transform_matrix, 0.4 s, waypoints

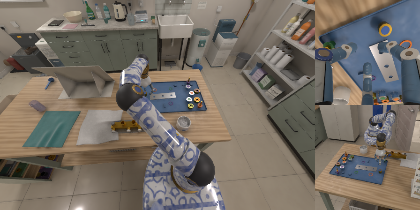R 580 191 973, -1 0 -100, 63 -78 0, 45, tips 0 -30 147, 26 15 147, -26 15 146. Base. Head -4 54. Camera 13 146 1587, 59 -4 -81, -7 -100 0
matrix: 0.779 0.627 -0.009 0.580 0.627 -0.779 -0.003 0.191 -0.010 -0.003 -1.000 0.973; gripper: 0.045; thumb: 0.000 -0.030 0.147; index: 0.026 0.015 0.147; middle: -0.026 0.015 0.146
base: 0.000 0.000 0.000
head: -0.070 0.943

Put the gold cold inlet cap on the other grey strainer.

matrix: 0.304 0.953 0.000 0.625 0.953 -0.304 0.003 0.201 0.003 0.000 -1.000 0.949; index: 0.027 0.015 0.147; middle: -0.027 0.015 0.147
